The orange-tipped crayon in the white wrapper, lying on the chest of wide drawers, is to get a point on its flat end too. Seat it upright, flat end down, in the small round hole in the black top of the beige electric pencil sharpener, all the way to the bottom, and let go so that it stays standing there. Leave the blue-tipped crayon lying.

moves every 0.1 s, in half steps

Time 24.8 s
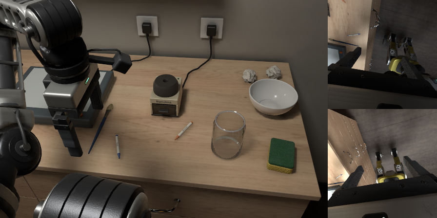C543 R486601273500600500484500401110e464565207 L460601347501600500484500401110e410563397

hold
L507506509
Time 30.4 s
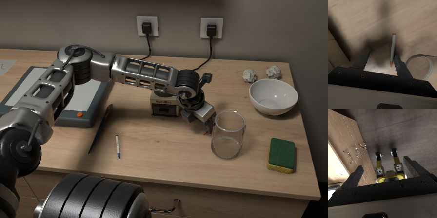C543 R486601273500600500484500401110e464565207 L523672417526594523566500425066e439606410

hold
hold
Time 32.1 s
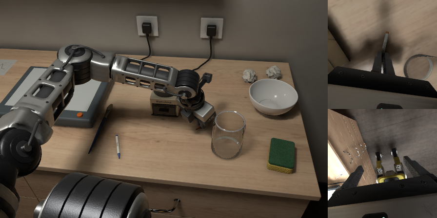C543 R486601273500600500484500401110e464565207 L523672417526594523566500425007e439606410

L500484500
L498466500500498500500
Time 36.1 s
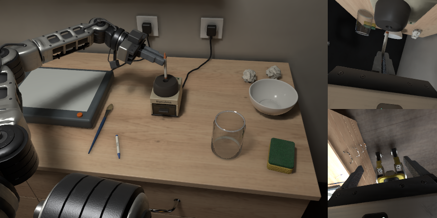C543 R486601273500600500484500401110e464565207 L495627440589534469533500595007e395604407

L498528500
L500528502
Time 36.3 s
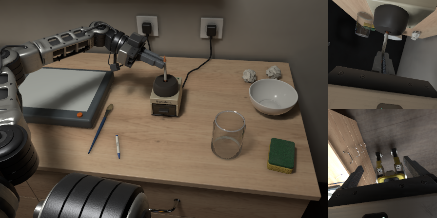C543 R486601273500600500484500401110e464565207 L495630440589534469532500595007e395605407

L500530502
L500528500
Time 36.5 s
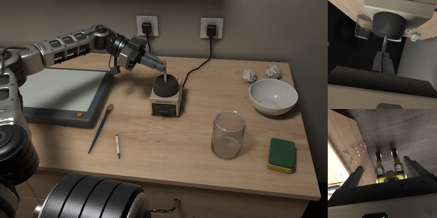C543 R486601273500600500484500401110e464565207 L495633440589534469532500595007e395607407

L500526498
L500520498
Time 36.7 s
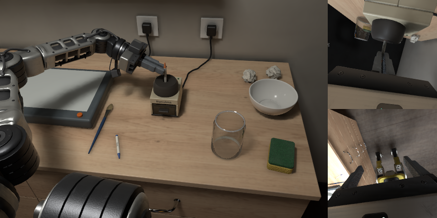C543 R486601273500600500484500401110e464565207 L495636440589534469532500595007e395608407

L500516500
L500510500
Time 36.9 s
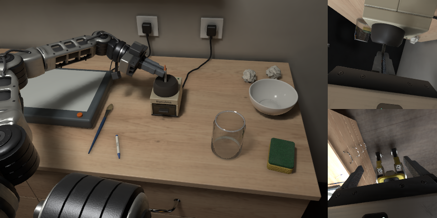C543 R486601273500600500484500401110e464565207 L495638440589534469532500595007e395608407

L500508500
L500506500
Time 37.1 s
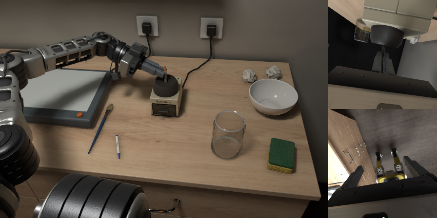C543 R486601273500600500484500401110e464565207 L495638440589533469532500595007e395609407

hold
hold
L502504500500500502538
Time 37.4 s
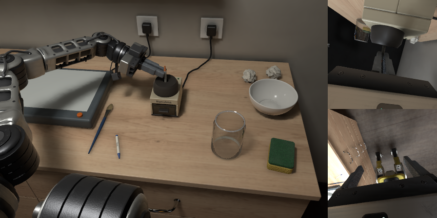C543 R486601273500600500484500401110e464565207 L495638440589533469532500595007e395609407

L502502500
hold
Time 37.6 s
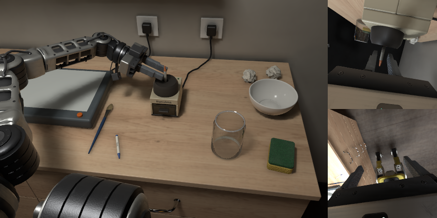C543 R486601273500600500484500401110e464565207 L495639440589534469532500595043e395609407

L498498500
L486494504
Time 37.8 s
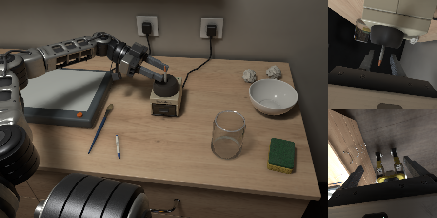C543 R486601273500600500484500401110e464565207 L495638440589534469532500595045e395609407

L473486510
L450470517
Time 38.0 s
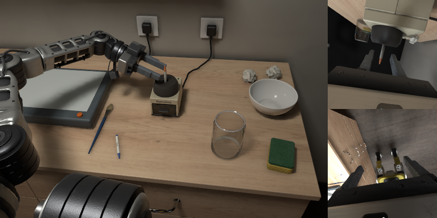C543 R486601273500600500484500401110e464565207 L493637441589534469532500595045e394608406

L431452524
L423438525
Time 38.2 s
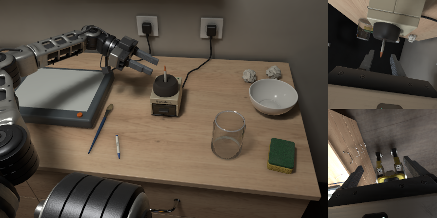C543 R486601273500600500484500401110e464565207 L485632444589534470532500595045e391606405

L430436522
L446444518
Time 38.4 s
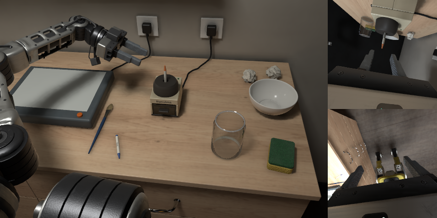C543 R486601273500600500484500401110e464565207 L478625446589534470532500595045e388603403

L463458511
L483478506
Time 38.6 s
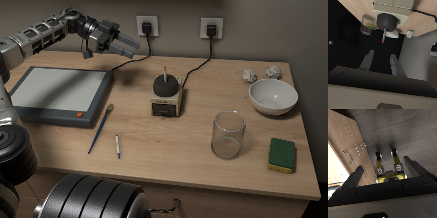C543 R486601273500600500484500401110e464565207 L473620448589534470532500595045e387602403

L496492503
hold
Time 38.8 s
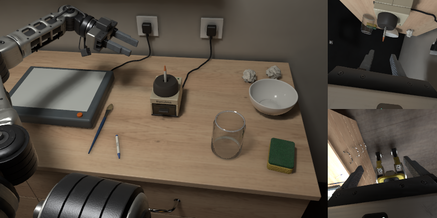C543 R486601273500600500484500401110e464565207 L473620448589534470532500595045e387601403

hold
hold
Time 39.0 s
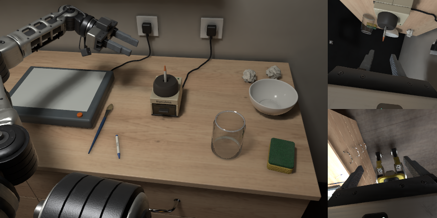C543 R486601273500600500484500401110e464565207 L473619448589534470532500595045e387601403

hold
hold
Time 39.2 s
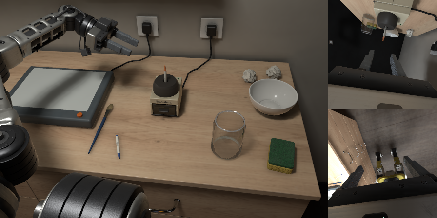C543 R486601273500600500484500401110e464565207 L473619448589534470532500595045e387601403

hold
hold
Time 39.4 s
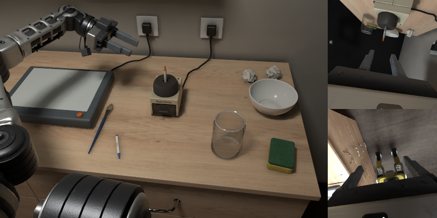C543 R486601273500600500484500401110e464565207 L473619448589534470532500595045e387601403

hold
hold
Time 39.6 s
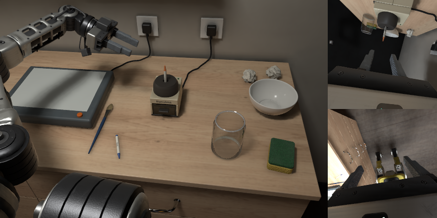C543 R486601273500600500484500401110e464565207 L473619448589534470532500595045e387601403

hold
hold
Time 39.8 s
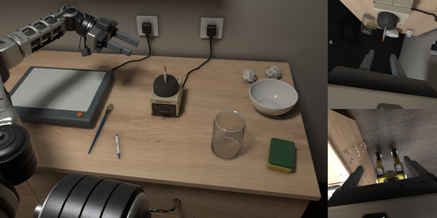C543 R486601273500600500484500401110e464565207 L473619448589534470532500595045e387601403

hold
hold
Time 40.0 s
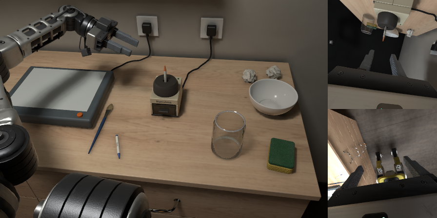C543 R486601273500600500484500401110e464565207 L473619448589534470532500595045e387601403

done
